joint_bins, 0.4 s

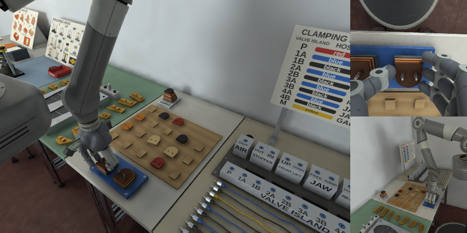R joints 18 65 14 142 30 -36 -100, 308 6 861, 6 1 -100, 20 98 3, 45, tips 0 -35 175, 30 31 178, 0 34 178, -30 30 178. Torso joints 981. Base. Camera -42 -445 1451, 72 35 -60, 44 -90 1

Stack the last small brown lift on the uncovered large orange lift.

128 128 128 128 128 128 128 89 128 124 129 128 131 128 128 134 129 128 130 128 128 128 128 128
